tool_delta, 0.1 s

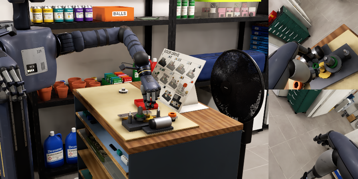R -373 285 910, 0 100 0, 82 0 -58, 96, tips 15 -12 123, 21 106 124, 4 106 125, -13 107 122, -28 104 102. L 63 484 1350, 1 100 0, -41 0 91, 10, tips 15 -35 124, 23 -60 125, 6 -59 125, -10 -41 57, -22 -41 52. Base. Camera 590, 0 29 96, 100 0 0

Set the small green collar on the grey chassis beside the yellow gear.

R500500500 L489500477500500500490t501492498i499504499m500504499r499499499l500499500 B500500500
